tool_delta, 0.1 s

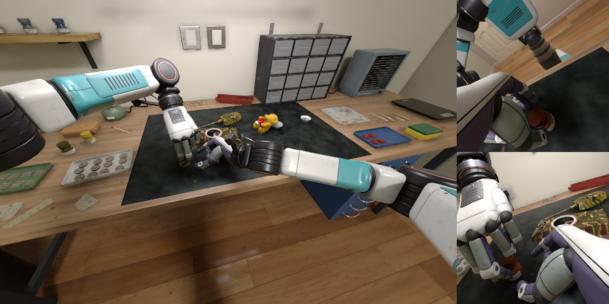R -92 329 353, -86 50 -6, -7 0 100, 27, tips 15 16 122, 15 79 123, 6 36 87, -8 32 78, -18 32 71. L -141 311 348, 1 100 0, -49 1 87, 44, tips 15 -18 122, 24 -77 123, 7 -77 123, -8 -32 78, -18 -33 70. Camera 356, 0 66 75, 100 0 0

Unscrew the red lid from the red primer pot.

R500500500500500500501t500500501i500501499m500500499r500500500l500500501 L500500500500500500497t500497500i500503500m500503500r500500500l500500500
